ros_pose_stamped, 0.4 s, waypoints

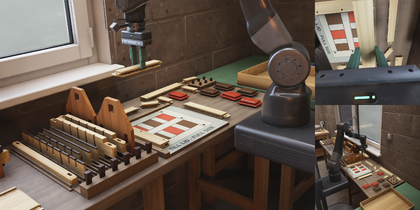R 547 166 1032, 0 1 -100, 100 0 0, 33. Base. Camera -434 1043 1359, 67 -66 -35, -71 -70 -6
pose: {position: {x: 0.5470, y: 0.1659, z: 1.0324}, orientation: {x: -0.708, y: -0.706, z: -0.001, w: 0.004}}
gripper: {position: 0.0331}
base: {forward: 0.0000, left: 0.0000, turn_left: 0.000}

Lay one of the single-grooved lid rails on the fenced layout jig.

pose: {position: {x: 0.5522, y: 0.1402, z: 0.9502}, orientation: {x: -0.709, y: -0.705, z: 0.001, w: 0.002}}
gripper: {position: 0.0234}
